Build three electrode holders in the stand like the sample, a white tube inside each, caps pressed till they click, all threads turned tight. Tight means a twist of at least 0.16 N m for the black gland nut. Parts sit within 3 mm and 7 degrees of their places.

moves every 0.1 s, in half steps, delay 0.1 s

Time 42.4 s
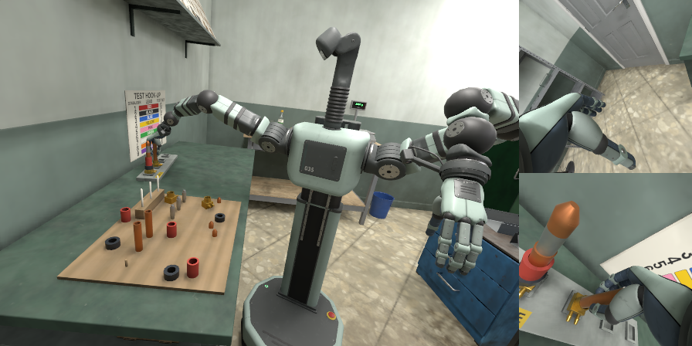C520 R376590538504600504402504518012t513523604i520548605m506546604r492536547e450518496 L581553336500600499542501591081t513510603i518411604m503411605r489410602e649500392

hold
R502492502504500500500
Rt499512497i499497499
hold
hold
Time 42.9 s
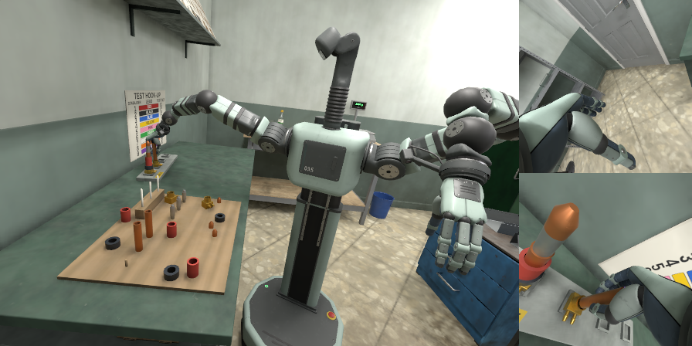C520 R376589539505600508402504518012t513523604i519549605m506546605r492536547e450517495 L581553336500600499542501591081t513510603i518411604m503411605r489410602e650500392

R504500500500500504500
R506502499503500506500
R504502500503500506500
R504504502
R502506502
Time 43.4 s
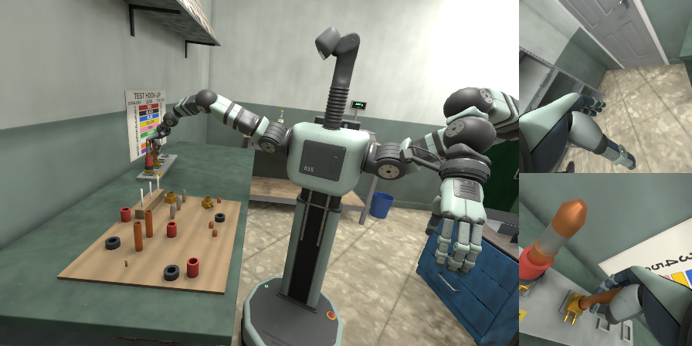C520 R376590539502600509402500518012t513523604i519549605m506546605r492536547e450517493 L581553335500600499542501591081t513510603i518411604m503411605r489410602e650500392

R502508502
R502510502
R504512502
hold
hold
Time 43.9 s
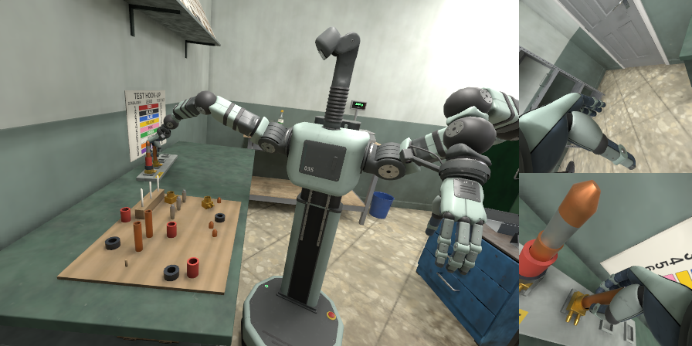C520 R376593539502600509402500518012t513523604i519549605m506546605r492536547e449519493 L581553336500600499542501591081t513510603i518411604m503411605r489410602e650500392

hold
hold
R502502500t500509498i500497499m499495497
R502506500t500503499i500499499m500498499
Rt500499500i500501500m500501500
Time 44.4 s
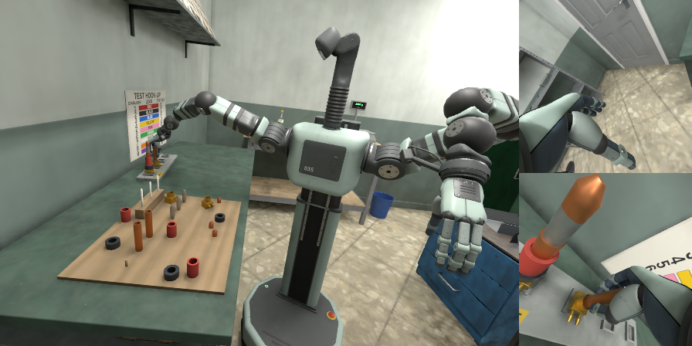C520 R376594539502600509402500518013t513522604i520548605m505546604r492536547e449519493 L581553336500600499542501591081t513510603i518411604m503411605r489410602e650500392

hold
R502500502i500502500m500502500
R502496502t500499500
R502486502t500497500i500503500m500503500
R502478500t500494500i500508501m500509501r500499502
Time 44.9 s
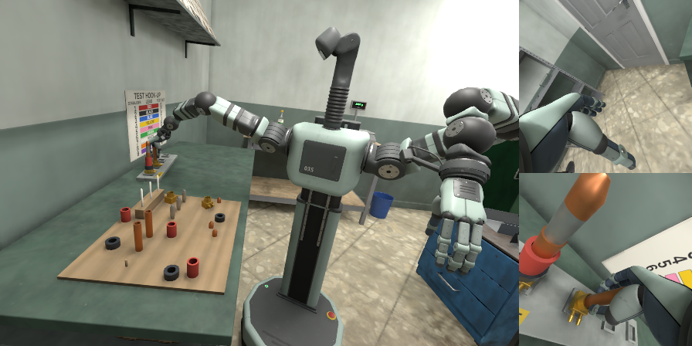C520 R376594539502600509402500518018t513520605i520551605m506549604r492536547e449519493 L581553336500600499542501591081t513510603i518411604m503411605r489410602e650500392

R502468500t500492500i500511501m500514501r500499504
R504462502t500490500i500513501m500515501r500499505
R504454502t500490500i500512500m500514500r500499505
R504446500i500509500r500499504
R512440483500496500500t500497500r500499504
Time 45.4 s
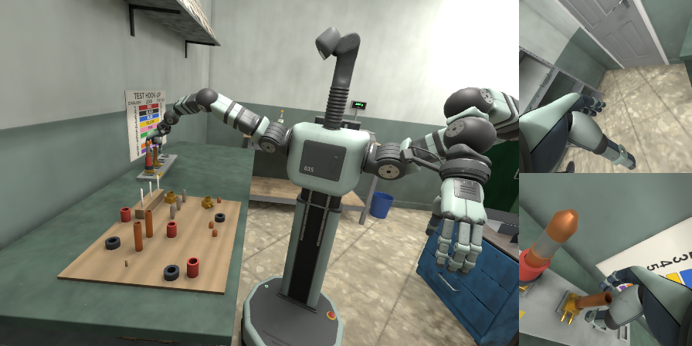C520 R376585539502600509402500519047t512508605i520567606m506568606r492535552e451514492 L581553336500600499542501591081t513510603i518411604m503411605r489410602e650500392

R523438462498492500500t500501500
R534434437498486500500
R541436424496484500500e528454435
R544440416496482500500
R546446413496482500500
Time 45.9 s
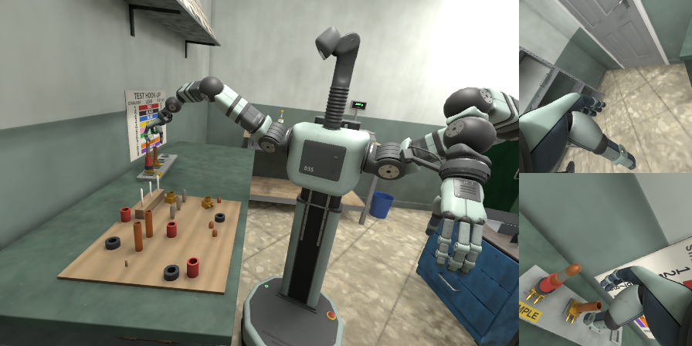C520 R383569525500600507400500508050t512508605i520570606m506570605r492534556e458502478 L581553335500600499542501591081t513510603i518411604m503411605r489410602e650500392

R546470409496482498500
R549494403494480499500
R549512399494478499500
R549516401496478498500
R549518403496480498500
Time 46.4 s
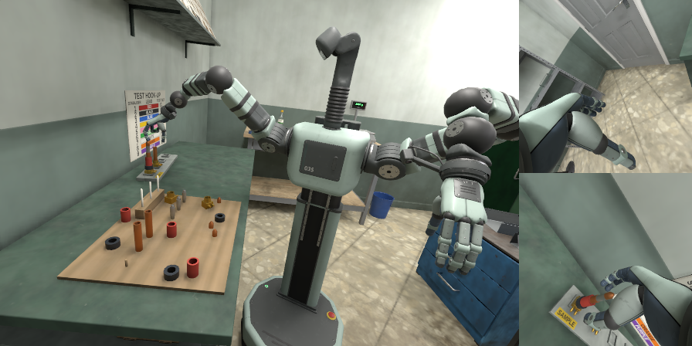C520 R396566496500600503401500488050t513508605i520570606m506570605r492534556e468496461 L581553335500600499542501591081t513510603i518411604m503411605r489410602e650500392

R549518403494480499500
R549518403494480499500e537504440
R549518403496480498500e539508438
R549518401496480498500e543508442
R549518399494478499500e545508448
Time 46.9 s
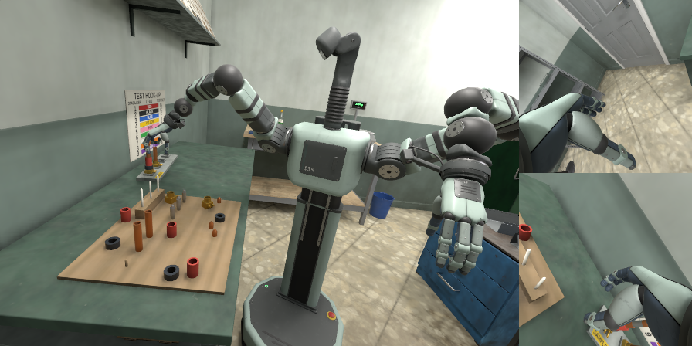C520 R408570473500600500404500472050t513508605i520570606m506570605r492534556e478497445 L581553336500600499542501591081t513510603i518411604m503411605r489410602e650500392

R549520403494480499500
R549518403496480498500
R547518401496480498500
R549520401496478498500
R549520401496478498500
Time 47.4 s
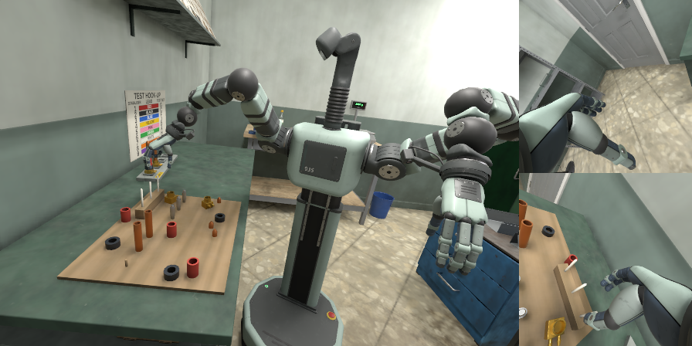C520 R420576446502600496411500455050t513508605i520570606m506570605r492534556e491499433 L581553335500600499542501591081t513510603i518411604m503411605r489410602e650501392

R549518401496480496500e548522459
R547518403496480496500e547526462
R547518401496478496500e547526466
R547520401496480498500
R547520403496480498500
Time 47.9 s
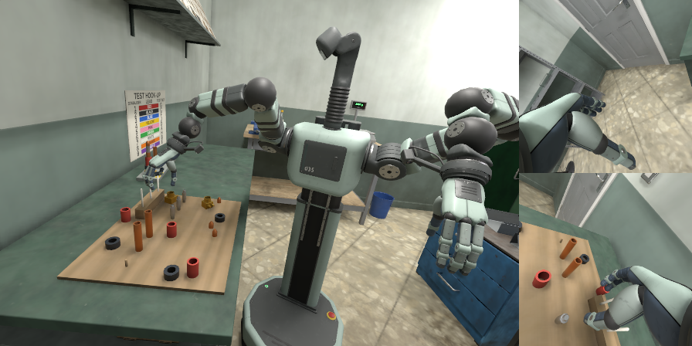C520 R433581419505600493421500438050t513508605i520570606m506570605r492534556e505505424 L581554335500600499542501591081t513510603i518411604m503411605r489410602e650500392

R546524405496480496500e533506489
R545528403496480496500e520490502
R544532406496480496500e511486507
R544536408496480496500e499490508
R544538406496480496500e489492507
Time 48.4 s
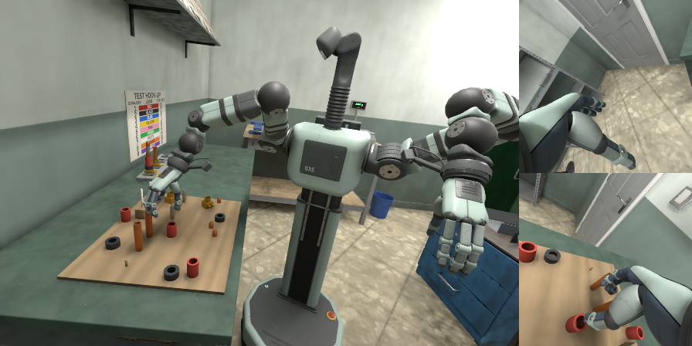C520 R447590391511599492435501424050t513508605i520570606m506570605r492534556e510504423 L581554335499600499542501591081t513510603i518411604m503411605r489410602e650501392

R544536408496482498500e480496506
R544536408496482498500e470504503
R540536414496482498500e466514499
R532538433498486498500e471526491
R518538460498492498500
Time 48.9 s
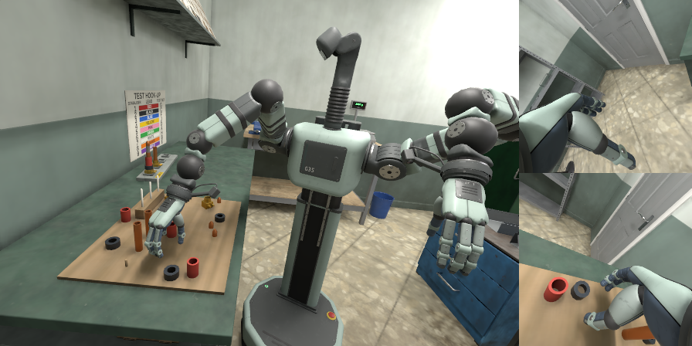C520 R457599369514599491448500415050t513508605i520570606m506570605r492534556e503506424 L581554335499600499542501591081t513510603i518411604m503411605r489410602e650501392

R508524483498496498500
hold
hold
hold
hold
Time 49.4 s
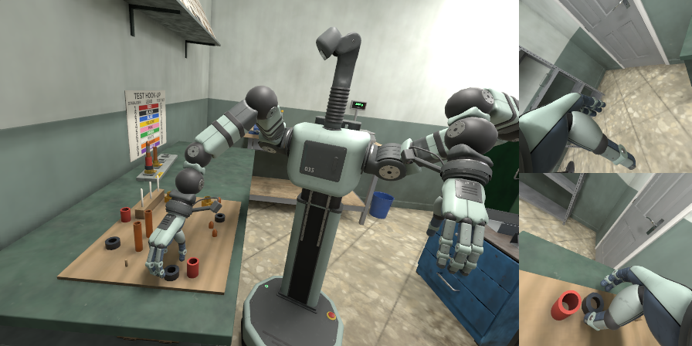C520 R459603365515598491450500414050t513508605i520570606m506570605r492534556e502509422 L581553335499600499542501591081t513510603i518411604m503411605r489410602e650501392

R500500502
hold
R498500504
hold
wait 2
R500504502502500500500t500503500i500497500m500496500
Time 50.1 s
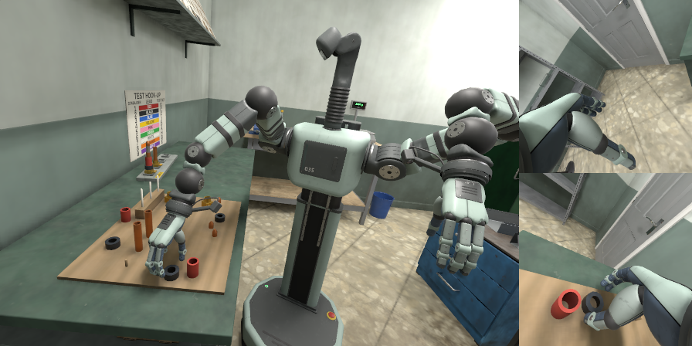C520 R458604365515598491450500414050t513508605i520570606m506570605r492534556e502509422 L581553335499600499542501591081t513510603i518411604m503411605r489410602e650501392

R500510504t500505500i500496500m500495500
R500516504i500496500m500495500
R498518502t500505500i500495500m500495500
R498516502t500504500i500495500m500495500
R500510502t500504500i500494500m500495500
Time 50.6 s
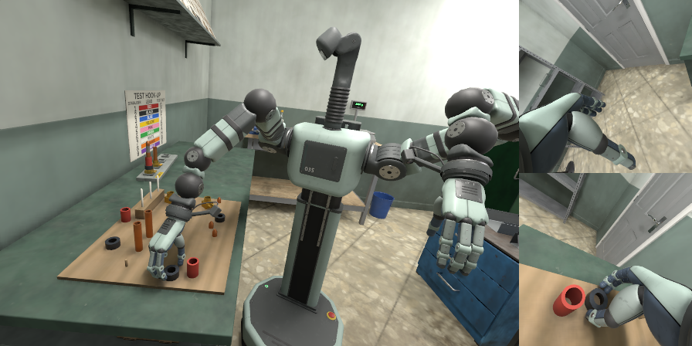C520 R458608366515599492450501414035t513515605i520563606m506562605r492534556e501511421 L581554335499600499542501591081t513510603i518411604m503411605r489410602e650501392

Rt500504500i500494500m500495500
R500500502t500504500i500494500m500494500
Rt500502499i500498499m500499499
Rt501508499i500497499m499497499r500500499
Rt501514497i499495498m499495498r500500497
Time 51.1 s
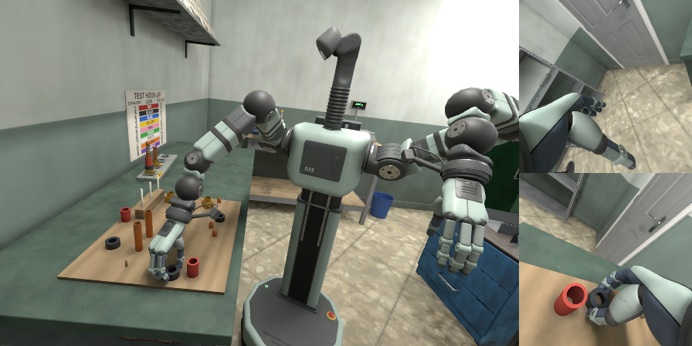C520 R458608366515599492450500414031t513516605i520560605m505559605r492534555e501512421 L581553335499600499542501591081t513510603i518411604m503411605r489410602e650501392

Rt501516497i499493499m500494498
Ri499492499m500493498
Ri500491498r500500498
Rr500500498
Ri499492498r500500498
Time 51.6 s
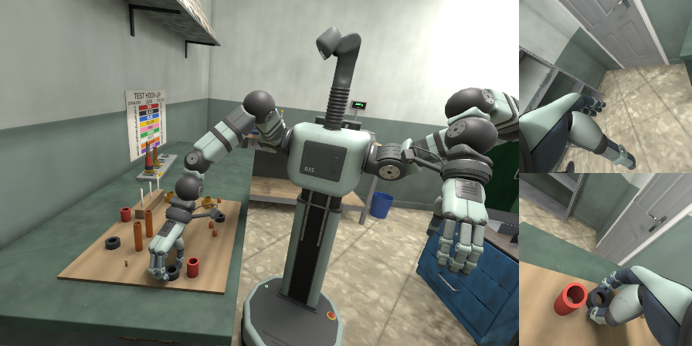C520 R458608366515599492450500414029t513517604i521559605m505559605r492534551e501512421 L581554335499600499542501591081t513510603i518411604m503411605r489410602e650501392

R500494502
R500488504r500500498
R500468504
R500440504
R500424502r500501498
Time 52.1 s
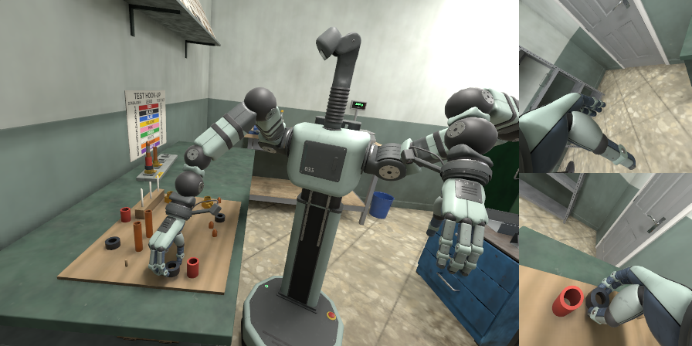C520 R458600366515599492450500414029t513517604i520559605m505558605r492534549e502507423 L581554335499600499542501591081t513510603i518411604m503411605r489410602e650501392

R502430504
R500450502
R500476502
Rr500501499
hold
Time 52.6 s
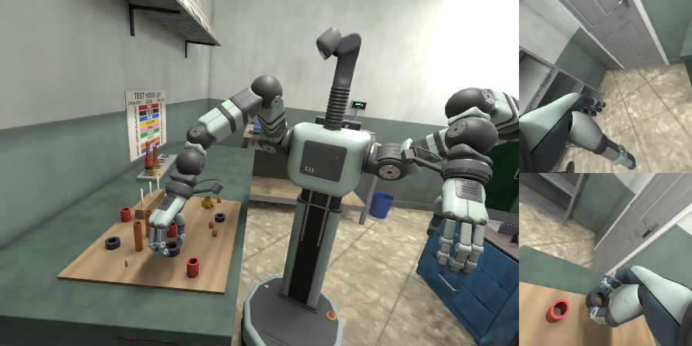C520 R459591366515599492450500414029t513517604i520559605m505558605r492535547e504501427 L581554335499600499542501591081t513510603i518411604m503411605r489410602e650501392

hold
B498499500
B491496500
B481491501
B470486501
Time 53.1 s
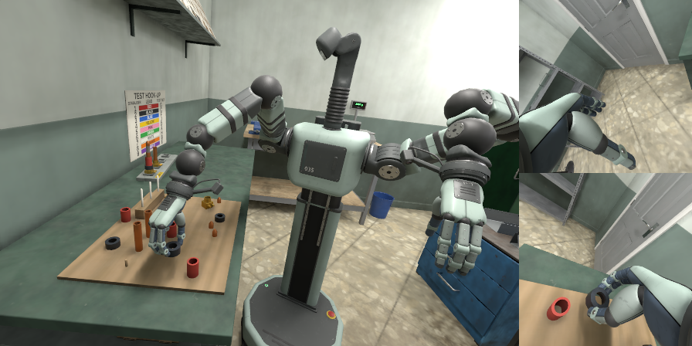C520 R459592369515599492450501413029t513517604i520559605m505558605r492536547e504501431 L581554338499600500542500591081t513510603i518411604m503411605r489410602e650501396

B461481501
B453478501
B446475501
B442473501
B439471501
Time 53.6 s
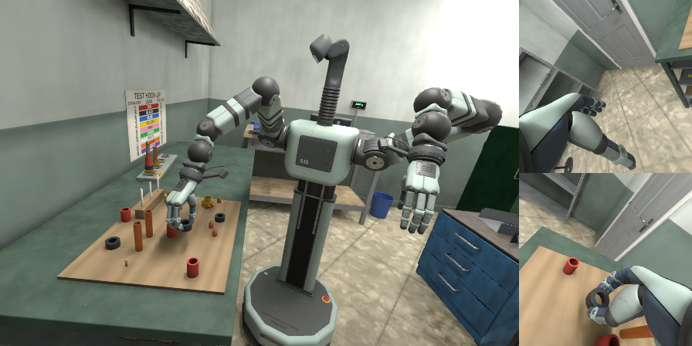C520 R459591401515599492450500413029t513517604i520559605m505558605r492536547e504501459 L582553371499600499542501591081t513510603i518411604m503411605r489410602e650501425

R498498502 B438471502
B438471502
B443473501
B447475501
B452477501
